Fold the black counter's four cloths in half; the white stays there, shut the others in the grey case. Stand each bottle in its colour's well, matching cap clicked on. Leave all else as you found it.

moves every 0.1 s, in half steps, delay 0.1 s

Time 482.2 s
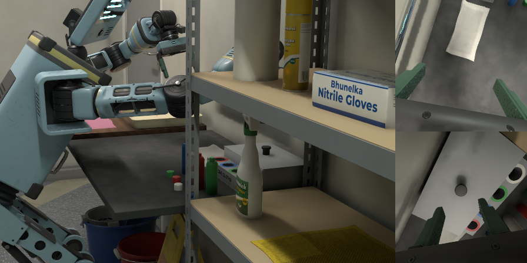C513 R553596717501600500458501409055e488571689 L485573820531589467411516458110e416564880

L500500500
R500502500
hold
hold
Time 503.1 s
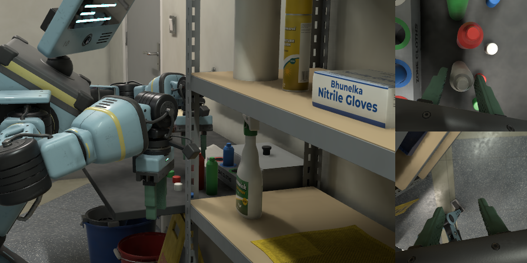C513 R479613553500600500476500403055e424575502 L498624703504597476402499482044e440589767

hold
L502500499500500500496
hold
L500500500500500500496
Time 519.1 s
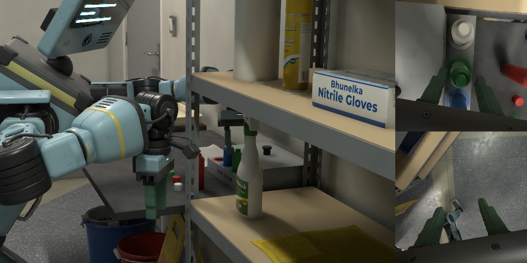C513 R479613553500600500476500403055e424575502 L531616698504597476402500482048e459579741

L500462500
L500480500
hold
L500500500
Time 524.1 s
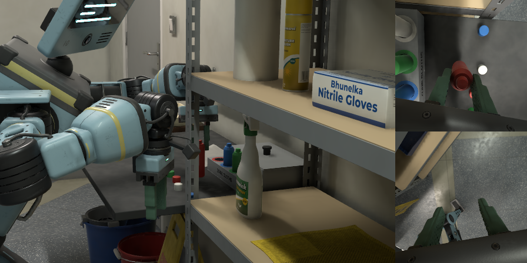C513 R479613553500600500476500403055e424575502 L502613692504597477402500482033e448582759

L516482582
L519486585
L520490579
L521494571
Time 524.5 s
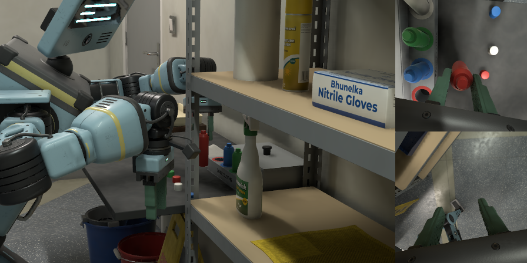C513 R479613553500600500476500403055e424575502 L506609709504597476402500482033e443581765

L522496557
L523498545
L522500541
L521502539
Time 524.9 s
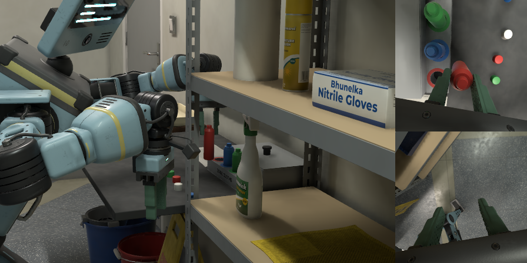C513 R479613553500600500476500403055e424575502 L511609721504597476402500482033e442580766

L523504535
L526506533
L527508527
L524508524
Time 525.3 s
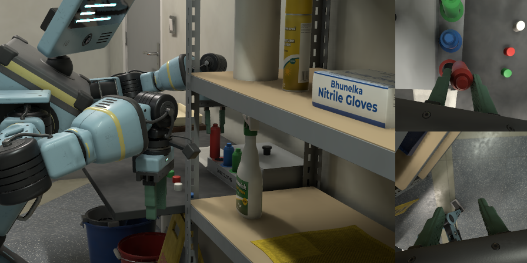C513 R479613553500600500476500403055e424575502 L516610729504597476402500482033e444579765

L514506514
hold
L500500500
hold
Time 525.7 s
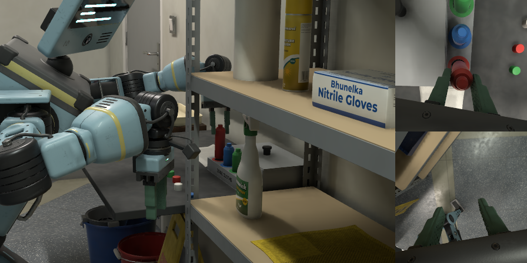C513 R479613553500600500476500403055e424575502 L519611731504597476402500482033e444579764

hold
L502500499
L503500500
hold
L502500499
L500504500
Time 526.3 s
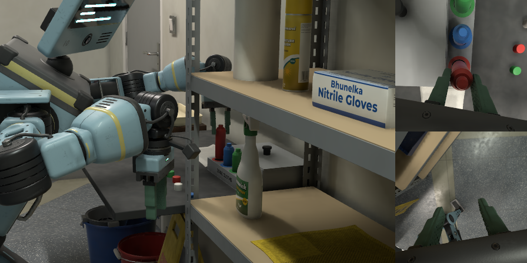C513 R479613553500600500476500403055e424575502 L519611731504597476402500482033e445579764

L500506500
L500508500
L500510500
L500512500
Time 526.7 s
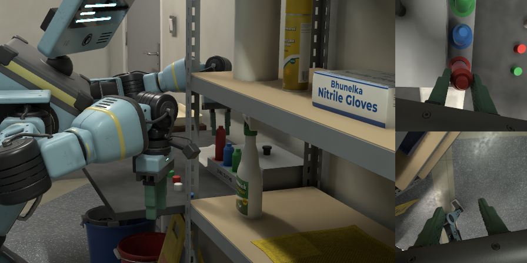C513 R479613553500600500476500403055e424575502 L519613731504597476402500482033e445580764

L500512500
L500514500
L500516500
L500518500
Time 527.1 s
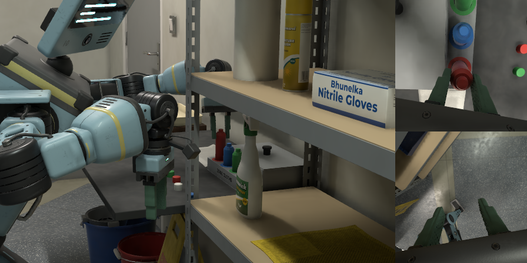C513 R479613553500600500476500403055e424575502 L519616731505597476402500482033e444582764

L500520500
L500518500
L500516500
L500514500
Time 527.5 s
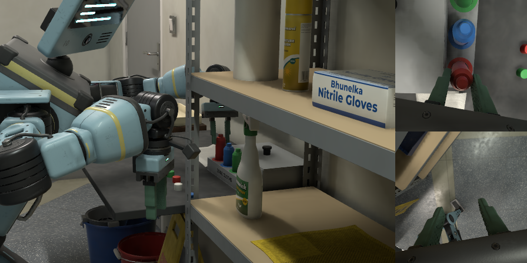C513 R479613553500600500476500403055e424575502 L519620731505597476402500482033e444584764

L500512500
L500510500
L500506500
L500504500
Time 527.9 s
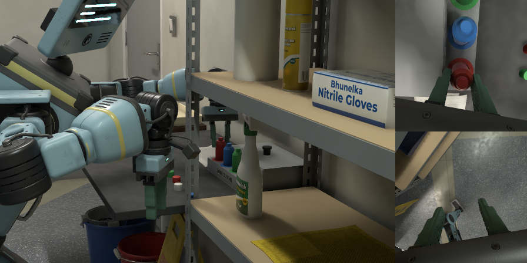C513 R479613553500600500476500403055e424575502 L519622731504597476402500482033e444585764

hold
hold
L500500500500500500510
L500498500500500500512
L500492500
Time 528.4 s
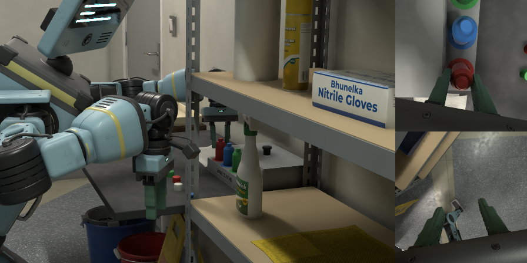C513 R479613553500600500476500403055e424575502 L519622731505597476402500482044e444585764

L500484500
L500476500
L500468500498500501503
L500458500
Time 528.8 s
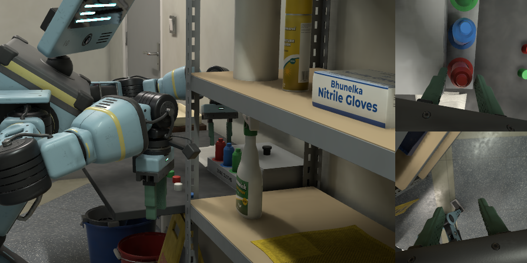C513 R479613553500600500476500403055e424575502 L519618731505597476402500482047e444582764

L500454500500500500500
L499470498
hold
L500500500
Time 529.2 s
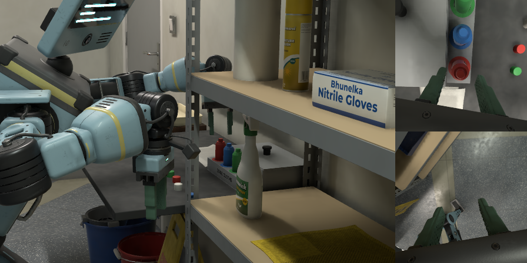C513 R479613553500600500476500403055e424575502 L519611731504597476402500481048e445579764

hold
L496500498
L480502485
L463504473
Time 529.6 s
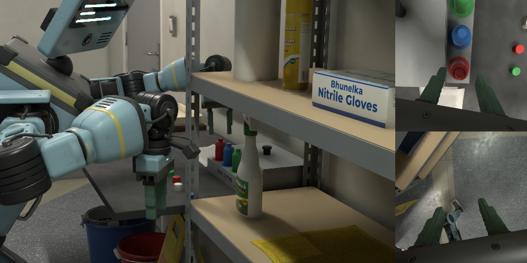C513 R479613553500600500476500403055e424575502 L517611730504597476402500482048e444580764

L454506465
L453508463
L452512462500500500500
L452514462
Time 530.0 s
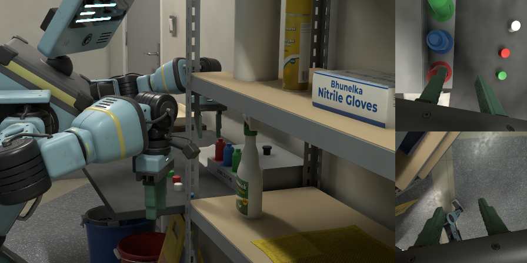C513 R479613553500600500476500403055e424575502 L507613722505597476402500481048e439583769

L450520460500500500500e477510519
L449526459
L449534459
L449542459
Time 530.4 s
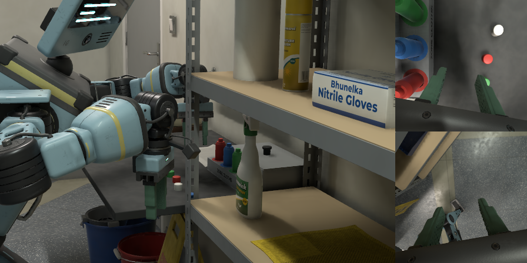C513 R479613553500600500476500403055e424574502 L496619713505597476402500481048e435586772

L456544464
L462544469500500500500
L471542477
L476538483
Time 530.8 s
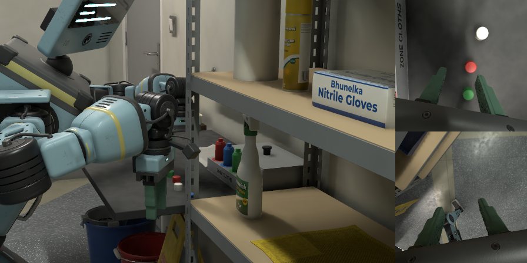C513 R479613553500600500476500403055e424575502 L488628706505597477402500481048e432591774

L483536488
L488534492
L493522495
hold
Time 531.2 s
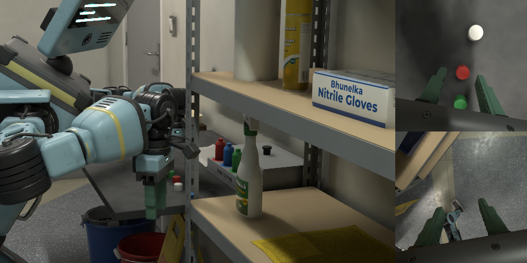C513 R479613553500600500476500403055e424575502 L485635704505597476402500481048e431594774

hold
L500500500
L500502500500500500497
L500512500
L499524498
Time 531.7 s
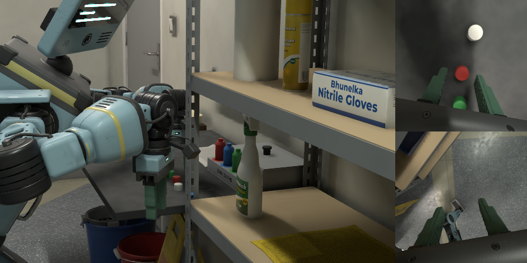C513 R479613553500600500476500403055e424574502 L485636704505597476402500481045e430594774

L499526498
L499520498500502500497
L499514498
L499512498
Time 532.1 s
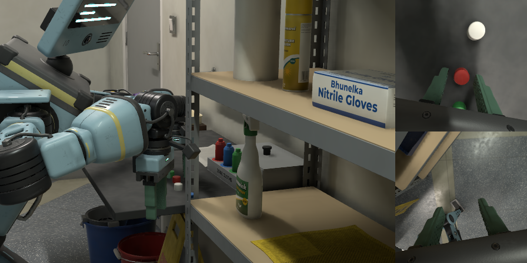C513 R479613553500600500476500403055e424575502 L484640704504597476402500482042e430596774

L500508500
L500506500
hold
L500502500500500500497
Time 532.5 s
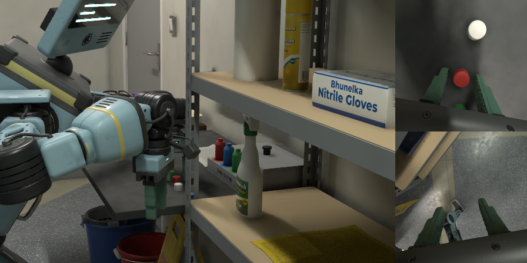C513 R479613553500600500476500403055e424575502 L484642704504597476402500482042e430597774

L500500500500500500460
hold
hold
hold
